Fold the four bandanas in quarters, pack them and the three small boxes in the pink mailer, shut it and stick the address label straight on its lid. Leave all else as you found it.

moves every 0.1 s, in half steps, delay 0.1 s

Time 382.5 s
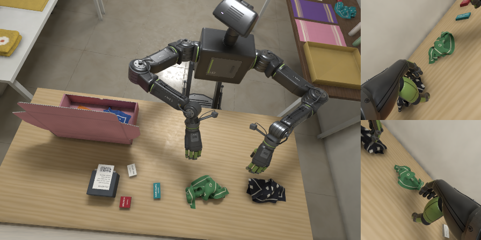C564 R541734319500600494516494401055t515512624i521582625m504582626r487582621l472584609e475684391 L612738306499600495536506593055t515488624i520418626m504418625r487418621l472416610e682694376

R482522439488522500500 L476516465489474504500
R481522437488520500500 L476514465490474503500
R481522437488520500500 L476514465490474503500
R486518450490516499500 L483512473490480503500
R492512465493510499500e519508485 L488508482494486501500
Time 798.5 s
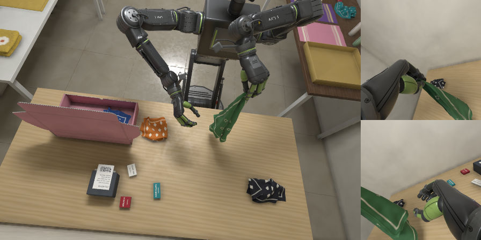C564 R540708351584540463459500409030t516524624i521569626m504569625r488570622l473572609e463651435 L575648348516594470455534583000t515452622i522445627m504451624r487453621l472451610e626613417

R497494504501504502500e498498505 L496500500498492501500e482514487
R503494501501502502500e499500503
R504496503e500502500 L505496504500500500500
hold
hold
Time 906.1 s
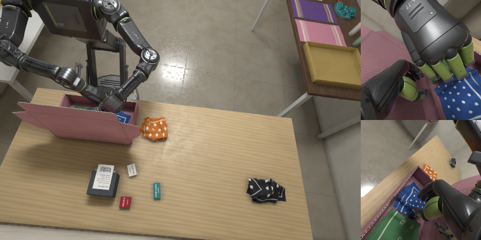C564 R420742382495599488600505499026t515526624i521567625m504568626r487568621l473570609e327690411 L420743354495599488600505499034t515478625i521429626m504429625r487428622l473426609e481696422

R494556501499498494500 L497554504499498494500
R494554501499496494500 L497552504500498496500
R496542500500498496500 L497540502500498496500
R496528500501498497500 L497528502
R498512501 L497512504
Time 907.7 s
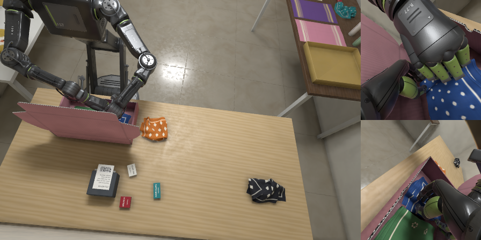C564 R419760381500599488600501501011t516537622i521562624m504564625r487565621l473567609e326702414 L420761354500599488600501501015t515466623i521438625m504435625r487438622l472436609e478703422

R497522504e506506503 L497520502t500502501
R499516503 L499514503
R497512504 L497510504
R497504502
hold
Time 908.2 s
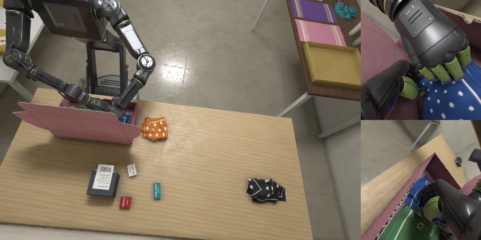C564 R419766382500599488600500501019t515530624i521564625m504564625r487565621l473567609e327704415 L419767355500599488600501501019t515470625i521437626m504436625r487436622l472434609e477705422

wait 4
R498496501
hold
hold
R499498503
hold
L499500503
R501502502 L499502503
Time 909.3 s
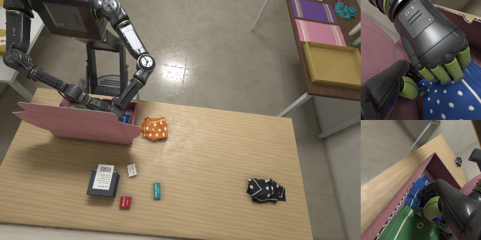C564 R419766381500599488600500501019t515530624i521565625m504564625r487565621l473567609e327704415 L419767355500599488600500501019t515470625i521437626m504436625r487436622l472434609e477705422

R503504501 L498504501
R501502502 L497502502
hold
hold
R497498504
hold
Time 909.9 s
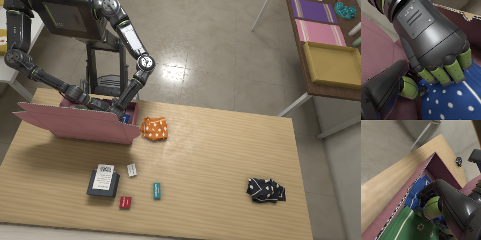C564 R420767381500599488600500501019t515530624i521565625m504564625r487565621l473567609e328705415 L419768355500599488600500501019t515470625i521437626m504436625r487436622l472434609e476706422

R498502501 L498500501
R498504501i500499500 L498504501
R499506503 L498506501
R497506502 L498506501
hold
hold
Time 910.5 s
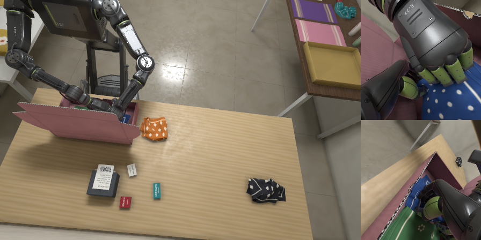C564 R420768381500599488600500501019t515530624i521564625m504564625r487565621l473567609e329706415 L419768354500599488600500501019t515470625i521437626m504436625r487436622l472434609e476706422

R496506500i500501500 L499506503
hold
hold
Rt500504500i500497500m500495500r500496500l500496500 Lt500495500i500505500m500505500r500505500l500505500
R496508500 Lr500506500
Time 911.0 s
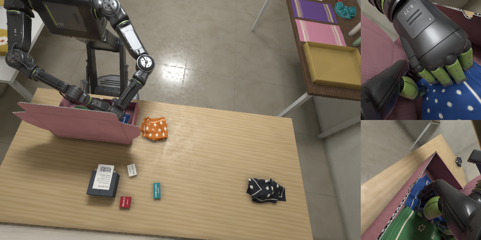C564 R420768381500599488600500501018t515530624i521564625m504563625r487564621l473566609e329706416 L419769354500599487600500501018t515470625i521437626m504437625r487437622l472435609e476706422

Rm500495500r500496500l500496500 L498506501t500494500i500506500m500505500r500506500l500506500
R494508501t500504500i500497500m500494499r500496500l500496500 L498508501t501494500i500507500m500505500r500506500l500506500
Rr500496500l500496500 L498508501502500499500t501499499i500507499m500505500r500506500l500506500
Rt500504500i500497501m500494500r500495500l500496500 L499508503i500509499m500505500r500506500l500506500
Rt500506500i500499501m500494500r500495500l500496500 Li500509498m500506499r500506500l500506500
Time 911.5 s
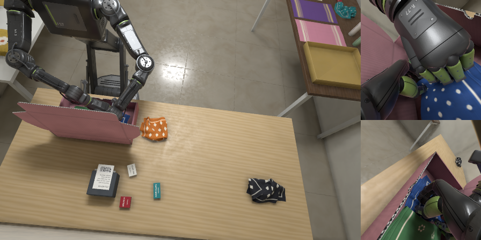C564 R420768381501599488600499501010t515533625i521560625m504557626r487557621l473559609e329706416 L419768354500599488600500501009t515468625i521444627m504445626r487447622l472444610e475706421

Ri500502500m500493499r500495500l500496500 L502508503499500498500i500509498m500506500r500506500l500506500
Rt500507500r500495500l500496500 Lt500499500i500508498m500506500
Rt500506499i501500500m500496498l500496500 Lm500506500
Rt501508498i500496500m501495498l500496500 L504508503t500494499i499505498m500502498l501501500
Rt501513495i500493499m501493497 Lt501488498i499507498m501503498
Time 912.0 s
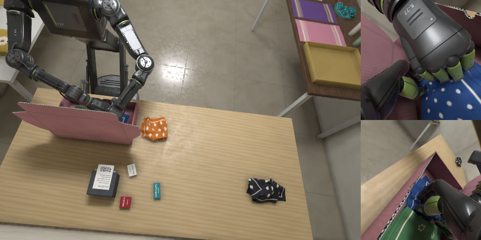C564 R420768381501599488600500501007t514536626i521560625m503556627r487551622l472553609e329706416 L418768354500599487600500501006t515470625i522449626m503450626r487453622l472450610e475706422

R494508501t502514495i500493498m501492497r500498500 Lt501485496i499508497m501504497
Lm501504498
hold
Li498508497
Lt501488497
hold
L502510503
R494510501
L502508503
hold
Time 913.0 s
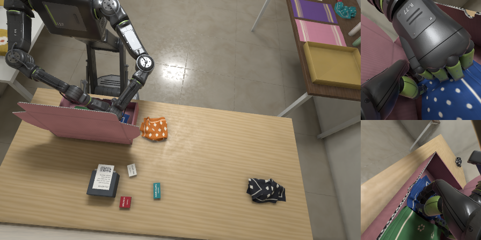C564 R420768381500599488600500501003t514539624i521558625m504556627r487550622l473552609e329706416 L418769354500599487600500501003t515467625i521449626m504449625r487453622l473451610e475706422

hold
R495508503
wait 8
Rt502516494i499492497m500492496 Lt502483495i499511496m500506498
R492506502t503520492i499489497m501490496 L504506503t502478493i499513495m500507497
Rt503521492 L502504503t502478492
R494504501 L502504503i498513494
Lt502477492i497513494m501507497
R495504503l500499500 L502502503
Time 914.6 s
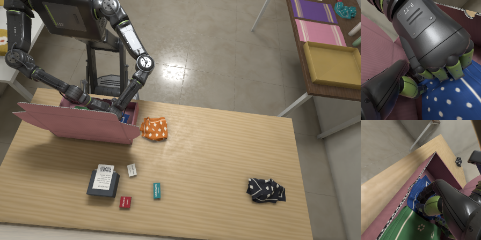C564 R420767381500599488600500501001t514540624i521558626m505555627r487550622l473552609e329706415 L419768354500599487600500501001t515467625i523450626m504450625r487453622l473451610e476706422

Ri500489496m500490495 L502502503
hold
hold
hold
hold
R497496502 L502496503
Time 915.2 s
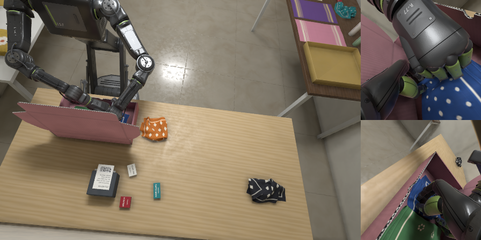C564 R420767381500599488600500501001t514540624i522557626m504555627r487550622l472551609e329706415 L419768354500599487600500501001t515466624i520450625m504450626r487453622l473451610e476706422

R499490503 L504490503
R502482503 L505482502
R504474503 L505472502
R504470503 L504470503
R505470504 L504472503
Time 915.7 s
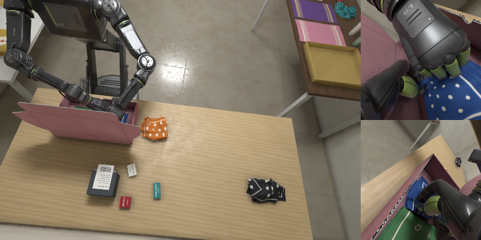C564 R421763381500599488600501501000t515541624i522557625m504554627r487549622l472551609e329703415 L420764354501599487600500501001t515466624i520450625m504451625r487453622l473451610e478704422

R505470502 L505472502
R505472502 L505472502
R504478503 L502478503
R502484503499500498500 L499484503
R499490503 L498490501
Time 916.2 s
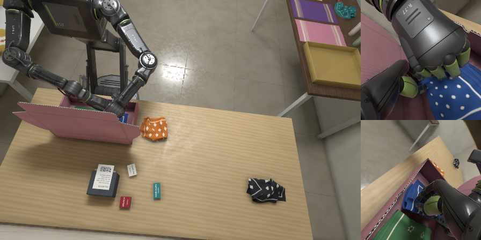C564 R422757381500599488600500501000t515541624i522557625m504554627r487549622l472551609e329700414 L422758354501599487600499501001t515466624i520450625m504451626r487453622l473451610e479702423

hold
hold
L499498503
R499496503 L501496502
R504488503 L504488503
R508478502500502500500 L510476501
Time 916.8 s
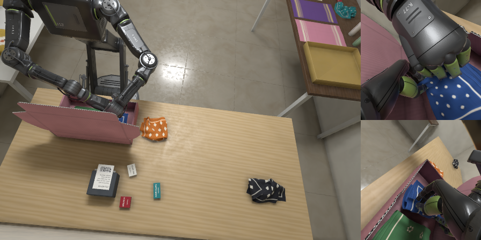C564 R423756381500599488600500501000t515541624i522557625m504554627r487549622l472551609e329700414 L422757354501599487600499501001t515466624i520450625m504451626r487453622l473451610e480701423

R513466502 L514466501
R517458502500502500500 L519458501500502500500
R516456500 L519454501
R514454501500502500500e518470495 L516454500502502499500
R514452501 L513454499
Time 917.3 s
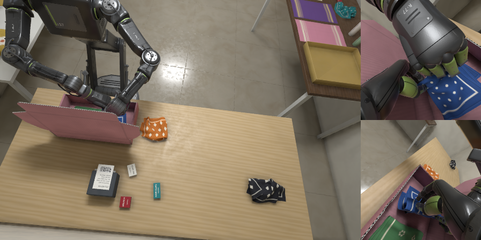C564 R427746381500599488600500499000t515541624i522557625m504554627r487549622l472551609e333694412 L427746354500599488600499499001t515466625i520450625m504451625r487453622l473451610e482697423

R512452500499502498500 L512454500e505476497
R510454501 L510454501500502500500
R506454503500502500500 L508454502
R504454503 L505454502
R504452503500502500500 L503452501500502500500
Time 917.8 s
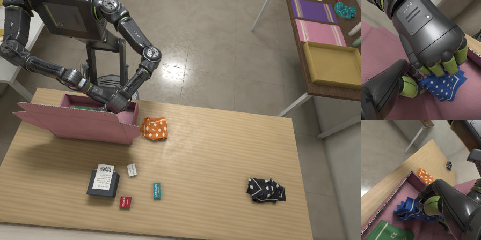C564 R430733380500599488600500498000t515541624i522557625m504554627r487549622l472551609e335687411 L430734354500599488600500498001t515466625i520450625m504451625r487453622l473451610e484692423

R501452502e510464497 L499454503
R501452502e503450498 L498452501
R501452502500502500500 L498452501
R501452502 L499452503
R500452504 L499452503
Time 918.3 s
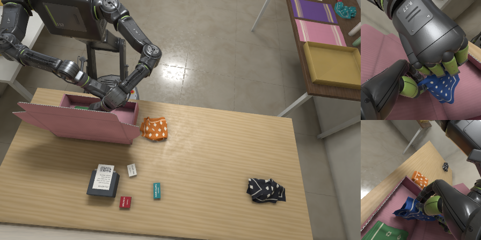C564 R431722380499599488600500497000t515541624i522557625m504554627r487549622l472551609e336678411 L430723353500599488600500497001t515466624i520450625m504451625r487453622l473451610e484688422

R500452504e508466502 L499452503
R499450503e505458504 L498452501500502500500
R499450503499502498500e506462503 L498450501
R499452503e505472504 L499452503
R497452504e507470505 L499454503
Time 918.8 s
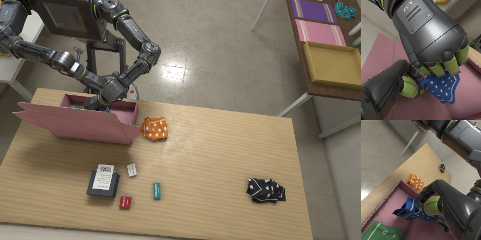C564 R431708380500599488600500496000t514541624i522557625m504554627r487549622l472551609e337667412 L431709353500599488600500497001t515466625i520450625m504451625r487453622l473451610e482682420

R499460503e508470507 L498462501
R499474503e506480506 L497472502
R497486504e508486502
Re505494502 L499494503
R497498502
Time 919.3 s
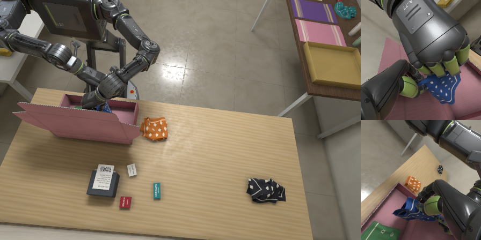C564 R432702381499599488600500496000t514541624i522557625m504554627r487549622l472551609e337661413 L431703353500599488600500497001t515466625i520450625m504451625r487453622l473451610e481679419

hold
hold
hold
hold
hold
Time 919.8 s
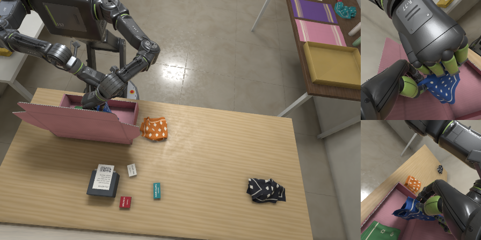C564 R431702380500599488600500496000t514541624i522557625m504554627r487549622l472551609e337661413 L431703353500599488600500497001t515466625i520450625m504451625r487453622l473451610e482679419

hold
B500502500
B500510500
B500521500
B499532500
B499541500
L508500502 B499547499
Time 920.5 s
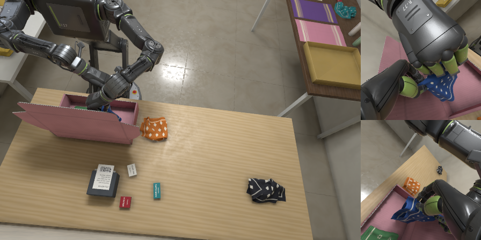C564 R441702380500599488600499496000t514541624i522557626m504554627r487549622l472551609e351661412 L440703353500599488600499497001t515466625i520450625m504451625r487453622l473451610e495679418

B499549499
B499550500
B499547500
B499541500
B499534500
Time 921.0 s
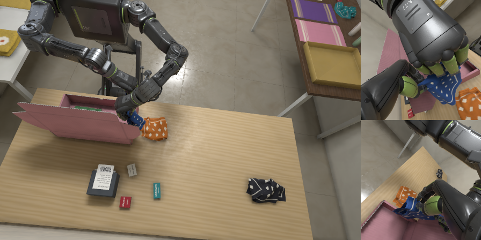C564 R466703378499599488600500496000t514541624i522557625m504554627r487549622l472551609e372661411 L466704351499599488600500497001t515466625i520450625m504451625r487453622l473451610e516679417

B499525500
B500514500
hold
hold
hold
